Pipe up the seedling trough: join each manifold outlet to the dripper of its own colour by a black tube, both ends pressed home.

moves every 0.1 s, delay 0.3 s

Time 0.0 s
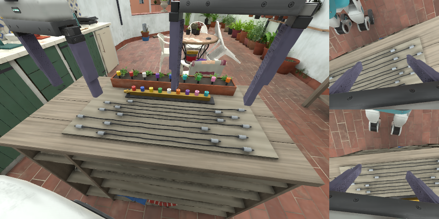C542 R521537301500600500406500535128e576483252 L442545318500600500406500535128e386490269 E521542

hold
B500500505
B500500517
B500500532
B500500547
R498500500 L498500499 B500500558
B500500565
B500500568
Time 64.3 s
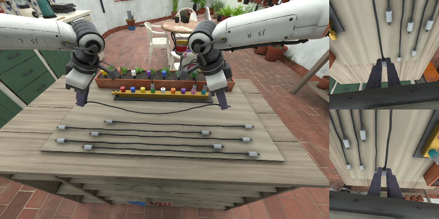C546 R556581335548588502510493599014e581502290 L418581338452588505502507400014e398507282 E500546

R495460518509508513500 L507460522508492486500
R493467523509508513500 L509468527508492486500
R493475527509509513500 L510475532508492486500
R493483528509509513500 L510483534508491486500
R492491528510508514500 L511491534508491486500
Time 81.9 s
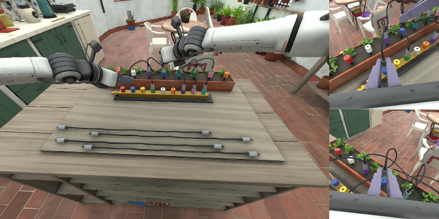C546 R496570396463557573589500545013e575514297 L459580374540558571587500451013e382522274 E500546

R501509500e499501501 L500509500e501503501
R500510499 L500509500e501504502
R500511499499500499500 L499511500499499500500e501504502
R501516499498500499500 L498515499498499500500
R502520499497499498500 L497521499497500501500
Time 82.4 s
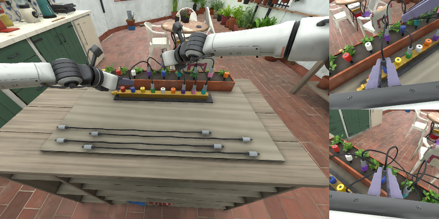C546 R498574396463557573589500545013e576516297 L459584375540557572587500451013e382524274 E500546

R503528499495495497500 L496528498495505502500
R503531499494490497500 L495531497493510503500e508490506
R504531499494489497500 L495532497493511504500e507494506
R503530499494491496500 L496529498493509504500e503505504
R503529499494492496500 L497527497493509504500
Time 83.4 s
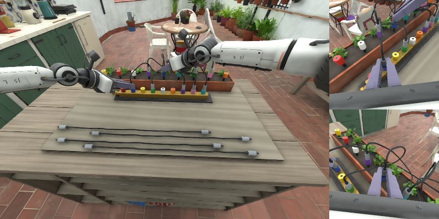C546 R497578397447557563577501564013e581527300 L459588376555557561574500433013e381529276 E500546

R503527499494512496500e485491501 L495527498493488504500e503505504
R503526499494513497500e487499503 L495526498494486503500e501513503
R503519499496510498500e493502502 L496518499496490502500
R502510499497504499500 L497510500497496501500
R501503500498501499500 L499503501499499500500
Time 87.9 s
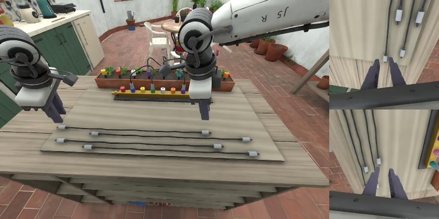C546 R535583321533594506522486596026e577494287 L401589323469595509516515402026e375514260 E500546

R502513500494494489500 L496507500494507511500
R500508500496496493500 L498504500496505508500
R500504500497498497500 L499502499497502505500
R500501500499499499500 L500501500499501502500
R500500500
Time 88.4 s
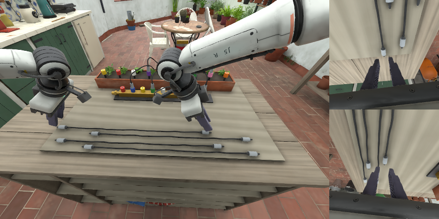C546 R539592318553585499507497600026e564502293 L395593323448585503500504400026e381515270 E500546

L500500500500500500500
hold
R500501501 L501501500
R500505501 L501505500
R500510502 L500509500500501500500
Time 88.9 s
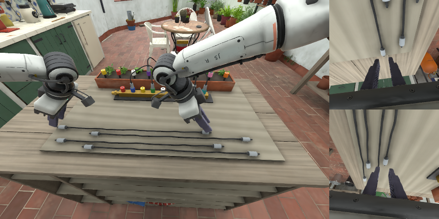C546 R539594318557582498504500600026e562503294 L395594323443582502497500400026e383514272 E500546

R499515503 L500514501
R499518503 L500517501500501500500
R500517501500499500500 L500516500
R500513500 L501513500
R500508500 L501509500
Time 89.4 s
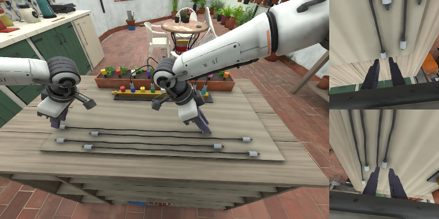C546 R539598319557582498504500600026e561506295 L395598324443582503496500400026e383516273 E500546

R500505500 L500505500
hold
R500501500500500500474 L500501500500500500474
hold
hold
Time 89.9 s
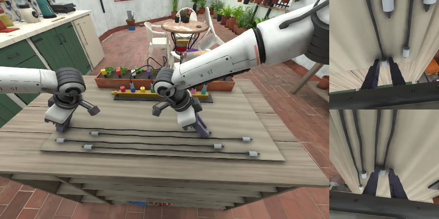C546 R539604319557582498503500600026e559509297 L395604324443582503495500400026e384519275 E500546

hold
hold
hold
L499500500
R499495500e498494498 L500495500
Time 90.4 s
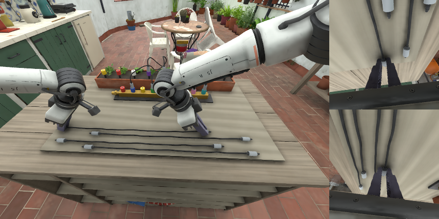C546 R539604319557582498503500600013e559509297 L395604324442582503495500400014e384519275 E500546

R498487500 L501486500
R497472500501501501500 L504472500501499499500
R495458500502502503500 L506459499502498497500
R494450500504504507500 L506451499503496493500
R494448500506507510500 L506448500505493489500
R495448503508508512500 L505448502507492487500
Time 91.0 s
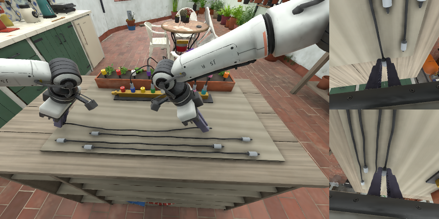C546 R537596319556583499504499600013e560505295 L396596324444583503496501400014e383516273 E500546

R496449506509508513500e526474477 L504449505507491487500
R496450512508508513500e522479478 L505450510507491487500
R496452519508508513500 L506452517508491486500
R495459528508509513500 L508459526508491486500
R494466536509509514500 L509466532508492486500
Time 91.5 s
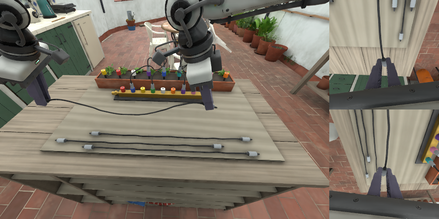C546 R535567321537593505518488598013e573490285 L399567325463593507511512401014e378510262 E500546

R494475542510508514500 L510475537508492486500
R494482545510508513500 L511483539509491486500
R495490546509508513500 L512491540509491486500
R495496545509508514500e504508506 L515496540509492486500e510500512
R501499545510508514500 L525499539509492486500
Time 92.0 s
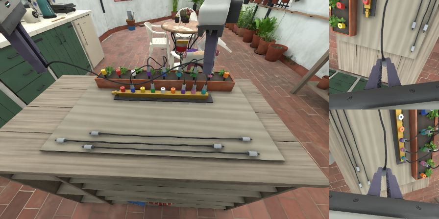C546 R531547339513598516538480590013e580487280 L404547341488598517532520408014e382505264 E500546

R508500543510508513500 L535500537509491487500
R514501539509508512500 L544501534508492488500
R518500535508507511500 L549500530507493488500
R521499529507506510500 L551499524506494489500
R523499523507505509500 L552500520506494490500
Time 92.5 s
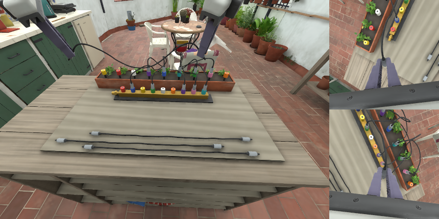C546 R532546364492595532557478579013e583493284 L418546363509594532553523418014e388505272 E500546

R526500519506506509500 L554500516506494490500
R527500516506506509500 L554500513506495490500e513498509
R527500513507506510500 L555500510506495490500
R527500509507505510500 L555500506506494490500
R527501504506505509500 L555502502506494490500
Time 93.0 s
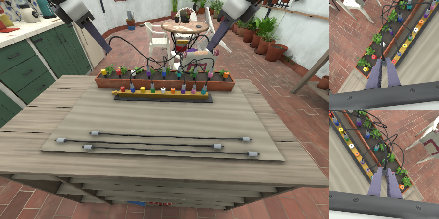C546 R545546378480587544570481569013e593499283 L447546375522587544566520428014e397507280 E500546

R527503502506506509500e527510483 L555504500506494490500
R527505502506506509500e526511481 L554508498505494490500
R527507503506506510500 L553511497505494490500
R526512507506506510500 L550516496506494489500
R524516511507506511500 L547522494507493488500e514499506
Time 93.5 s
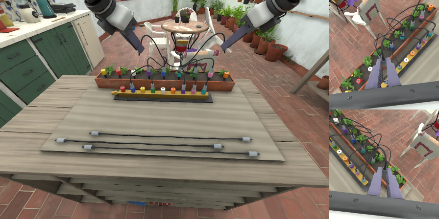C546 R560547381470576557580487559013e609506276 L477547377531577556577514438014e404505285 E500546

R521521516507506510500 L541529493506493488500
R519525519506506509500 L536535492506494489500
R514527518505505507500 L526539493504496492500
R510527515503503504500 L517539495502498495500
R504524509 L508534497
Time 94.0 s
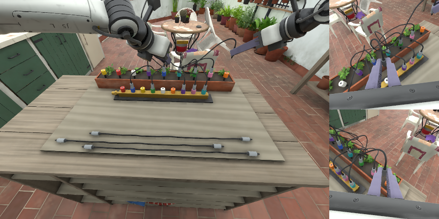C546 R573555387464562569587497548013e620516269 L503559374538562568586504449014e413506289 E500546

R501520504 L502527499e503516506
R500513501 L499519500e502509503
R500509500500500500500 L499512500
L500506500
hold
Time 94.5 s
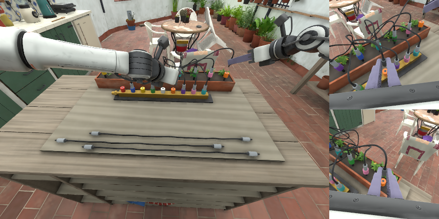C546 R576568393463558573589500545013e620524271 L510578372540558571587500451014e417517295 E500546

R500500499
hold
R500500500
R500501500 L499501500
R502505500500500501500 L498504501
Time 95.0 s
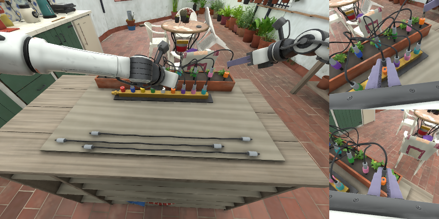C546 R576570393463558573589500545013e621525271 L510580372540558571587500451014e417519295 E500546

R504509500 L497507502501500499500
R503510501 L498508502
R500509501 L500509500500500500500
R500510500 L500509500
R500512499499500499500 L500511500
R500517498497499499500 L499515499498500501500
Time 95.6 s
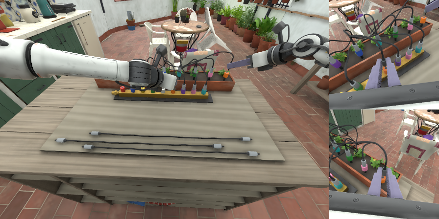C546 R577573393463557573589501545013e621527271 L509583373540557572587500451014e416521296 E500546

R500523498496497499500 L498521499496501502500e504503502
R501529497494492499500 L497526499496506502500e499501500
R501531497493487498500 L496529499495512503500e497500499
R501531497493483497500 L496529499494515504500e498494498
R501526497495486498500 L496525499494511504500e503490499
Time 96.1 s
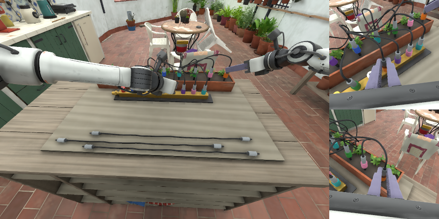C546 R577578394462557572588500547013e621530273 L509587373541557571587500450014e417524297 E500546

R501527497494499498500 L496525499495498504500e505503502
R501527497493511497500 L496524499495487504500
R501528497493515497500 L497524499495484503500
R502525496494512498500 L497521499495487503500
R501516497495506499500 L498514499496493502500
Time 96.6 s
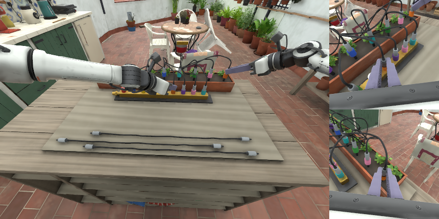C546 R578579394449557565579501561013e618536277 L509588374552557564577500437014e414524297 E500546

R501507498497502500500e500491499 L498506500498497501500
R500499499499501500500e500491499 L499499501499499501500
R500493500500501500500e501495498 L499495501500499500500
R500492500e501499499 L499494501
Re501499498
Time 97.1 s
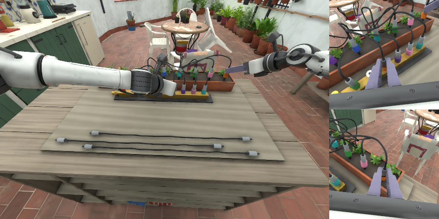C546 R577578393462557573589500546013e621529272 L509588373540556572587500451014e416526297 E500546

R500492500502500501500 L500494501501500500500
hold
hold
R500492500502500500513 L499494501502500499512
hold
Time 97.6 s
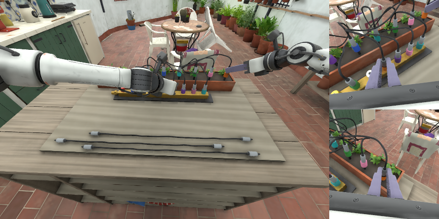C546 R577578393463558572589501545013e621528271 L509588372540558571587500452014e416525296 E500546

hold
L500497499501500500500
R502507497 L500501498
R503501493 L497497494
R506492486 L493491488
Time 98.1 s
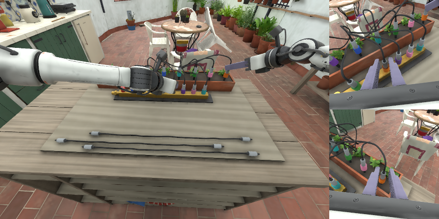C546 R577575394463556574589500545026e621528272 L509586373540556572587500452026e416525297 E500546

R511484477499500499500 L489486481499501501500e486485492
R514480470498498497500 L488484478498502503500e487478490
R514478466496496494500 L486486479496504507500
R511480464493494491500 L484491481494506510500
R507484465491492488500 L482496483493507513500
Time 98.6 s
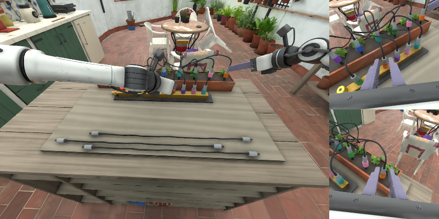C546 R579573389463557574589500545026e625527266 L507584369540557572587500451026e412522294 E500546

R504489467491491486500e501487492 L479499482492508514500
R501494469490491486500e499487495 L475500479492508514500
R497497470490492486500e497487500 L471501477492508515500
R494499472490492486500 L469501476491508515500
R494501473490491486500 L470501474491509514500
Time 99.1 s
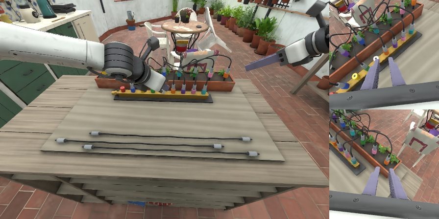C546 R586562369467571562582489556026e629522255 L497578357535571561580511441026e407508287 E500546

R494501473491491486500 L470501474491509514500
R494501473491492486500 L469500475492508515500
R494502473490492486500 L469501475492508515500
R494504473490492487500 L468503475492508515500e496492491
R494509473491491487500 L468504476492508515500
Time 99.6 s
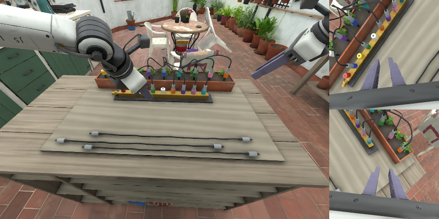C546 R584561353480588544568480571026e627516256 L480578343522587543565520426026e401502280 E500546

R495513473491491486500e492488506 L469506475491508515500
R495517473491492486500 L469509475491508515500
R494521473491492487500 L469510476492508514500
R494523473490492487500 L469510478492508514500
R494524473490492486500 L469511481492509515500
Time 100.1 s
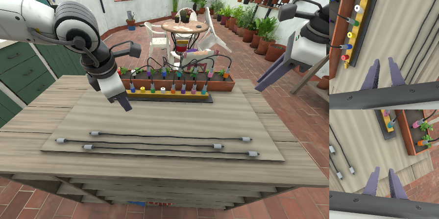C546 R581565338499596527550477584026e624510259 L463580329502596527546523414026e397498276 E500546

R494525473491492486500 L469512485492509515500
R495524474491492487500 L470512490492508515500e507499504
R495524475491492487500e482493518 L471512495492508514500e510499507
R495524477490492487500 L474511498492508514500e510505511
R496522482491492486500 L478511500492508515500e510513516
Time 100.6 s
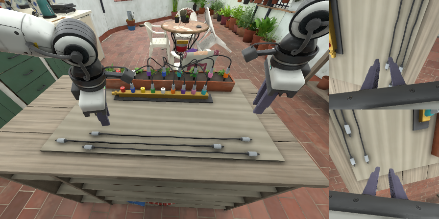C546 R578576324520597513532481593026e618507265 L448585318481597515526520406026e396498275 E500546

R497521487491492487500 L483510501492508514500e514513517
R498517492491492488500 L489508501492508514500
R499513496493494489500 L494507500494507512500
R500509499495496493500 L498505500496505509500
R500504499497497496500 L499502500497503505500
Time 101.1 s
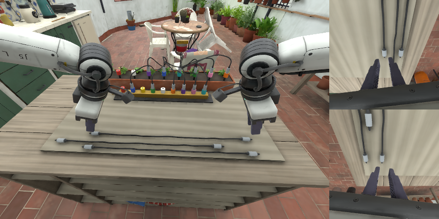C546 R575590312546589501512493599026e606504277 L433592316455589505505508400026e402502281 E500546

R500501500 L501501500499501502500
hold
L500500500
hold
R500501500 L500501500
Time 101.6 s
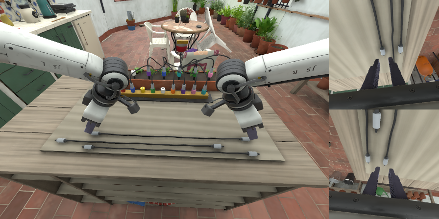C546 R575594311557582498503500600026e598506284 L431594316443582502496500400026e410503287 E500546

R499505500 L500504500500501500500
R499510500 L501509501
R499515501 L501514501500501500500
R499517501500499500500 L501517501
R500517500 L501516500499501500500
R500514500 L501513500
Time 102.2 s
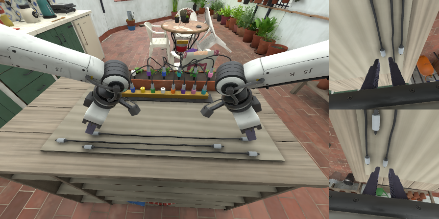C546 R575596311557582498504500600026e598507285 L431596316443582503496500400026e410504287 E500546

R500509500 L500509500
R500505500 L500505500
hold
L500501500
R500501500500500500474 L500501500500500500475
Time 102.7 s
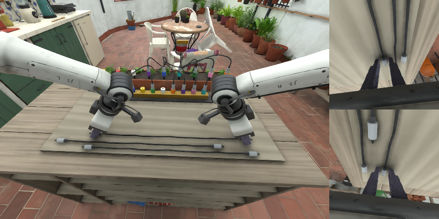C546 R575604311557582498503500600026e596511287 L432604317443582503495499400026e412508290 E500546

hold
hold
hold
hold
hold
hold
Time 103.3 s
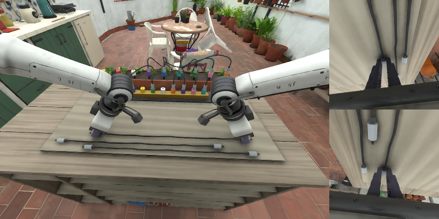C546 R575604311557582499503500600014e596511288 L432604317443582503495500400014e412509290 E500546

R499496500 L500495500
R498488500 L501487500
R497473500501501502500 L503473500501499498500
R496459500502502503500e508478484 L505459499502498496500
R494451500504504506500e512475478 L506451499504496493500
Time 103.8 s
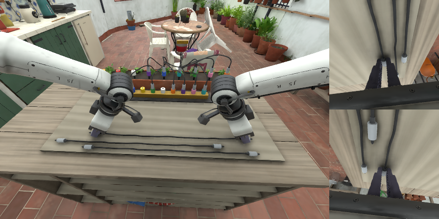C546 R575604311557582499503500600013e596511288 L432604317443582503495500400013e412508290 E500546

R494448500506507509500e519478473 L506449500505494490500
R495448502507508512500e522483470 L505448502506492488500
R496449505508508513500e521487470 L505448505507491487500
R496450512509509513500 L505450512507491486500
R496452519509509513500 L506453521507492486500e490491483
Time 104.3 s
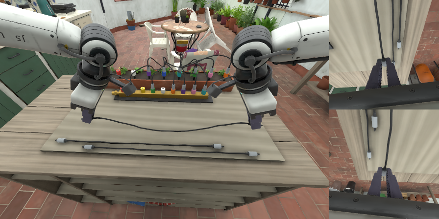C546 R572579311547588501511493599013e603501278 L435579317454589505502507400013e404498280 E500546

R495459528509509513500 L507459531507492486500e497493491
R495465536509509513500 L510465539508491486500
R494474542509508513500 L511474545508491486500
R493482545510508513500 L511483548509492486500
R492490546510509513500 L511490549509492486500
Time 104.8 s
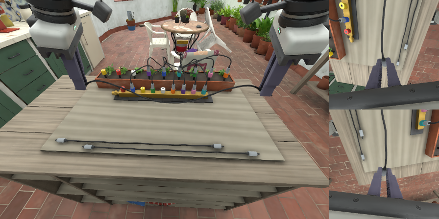C546 R569553322523597511531482593013e611496266 L438553328478597512522517404013e396492270 E500546

R490495545510509514500e497505508 L511496550509492486500
R484499546510509514500e494504510 L512500550509492485500
R476500546510509513500 L513501549508491485500
R467500544510508513500 L513501548508491486500
R461501542510508513500 L512501545508492487500
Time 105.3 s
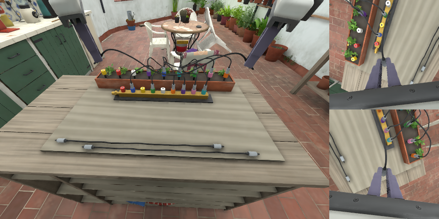C546 R564546346500597525551478583013e608497270 L444545354502597525543522412013e401495276 E500546

R455501537510508512500 L512501538508493487500
R451500532509508512500 L511501532508492487500e500509505
R447500525509508513500 L509501525508492486500e493507500
R445500519510508514500 L509500519508492486500e486509496
R444504511510508514500 L509503511508492486500
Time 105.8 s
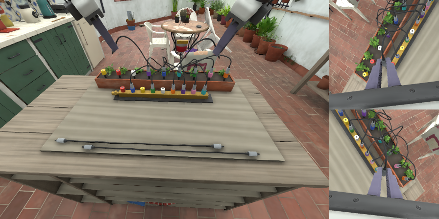C546 R547546367485590541567479571013e600500279 L450545376520590538559520422013e406502284 E500546

R444509505510508514500e487496505 L508506506508492486500
R448517501510509514500 L507511507508491485500
R453523498509509514500 L507516511508491485500
R460532495508508513500 L507522516507493486500
R468539494508507512500 L507527521506494487500
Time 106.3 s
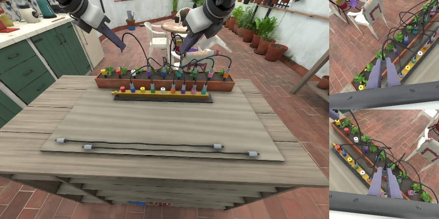C546 R517548376472576559582487556013e591500285 L454547385534576555575513435013e398507282 E500546

R477541494506504509500 L505529520505495491500
R485540495503502506500 L503529516503497496500
R493534497 L502525510502499498500
R498528499e497517508 L500520505
R500520500e497511505 L499514501
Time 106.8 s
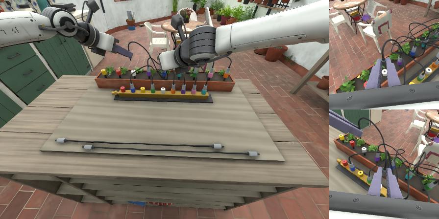C546 R497566374466559573590499543013e584504290 L458560394542559569585501447013e393517282 E500546

R500513500e499507503 L499509500
R501507500 L500504500
hold
hold
R503503500 L498505501
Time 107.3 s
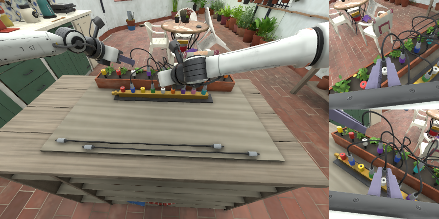C546 R495580373465557574591500542013e582513294 L458570397543557570585500448013e394522284 E500546

R505508500500501500500 L497509502499499501500
R503510500 L498510502
R501509500 L499509500
R500509500 L499510499
R500510499499500499500 L500511500
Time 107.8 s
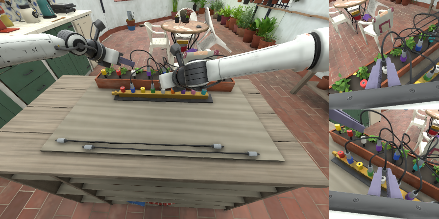C546 R497582373466557574591500541013e583514295 L457572398542558570586500449013e394523285 E500546

R500515499498500499500 L500515500498500501500
R501519499497499499500e498506502 L498523498495501502500
R502524498496494499500e503505500 L497529497494507502500
R503527498495489498500 L497532497494513503500
R503526498495485498500 L498533497493516503500
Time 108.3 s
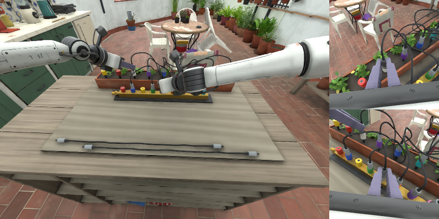C546 R496587373466558574591500542013e583518296 L457577398542558570586500449013e394525286 E500546

R504524498495486498500e509503497 L498528497494515503500
R503523498494498497500e502509501 L498529497494504504500
R503523498494511497500e491511506 L498529497494490504500
R503523497495516497500 L497529497494485504500
R502522497495514498500 L496527497493486504500e505474500
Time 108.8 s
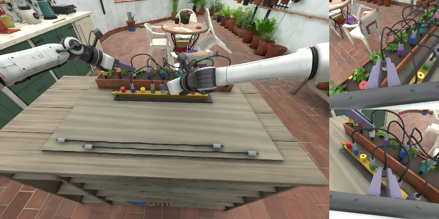C546 R496589374450557566580501560013e588520296 L457578399556558560573499432013e395537289 E500546

R502515498495508498500 L497519498495492503500
R501507499496503499500 L498510499497497502500
R501500500498501499500 L499502500498499501500
R501495501500500500500 L500495500500499500500
R501493501501500500500 L500494500
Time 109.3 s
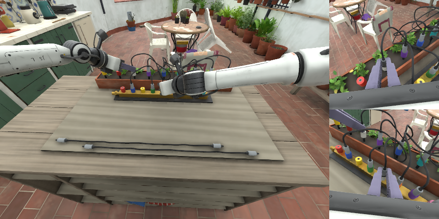C546 R496588373465557574591500542013e585523297 L457578398543557570585500448013e394526286 E500546

L500494500501500500500
hold
hold
R501493500502501500513 L500494500502500499513
hold
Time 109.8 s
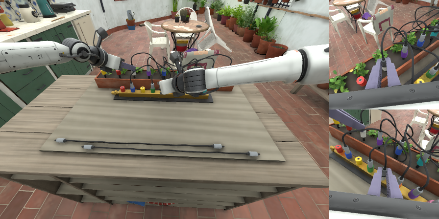C546 R497588372466558574591500542013e585522296 L457578397542558570586500449013e394524285 E500546

R500493500502500501500
hold
R501501498
hold
hold
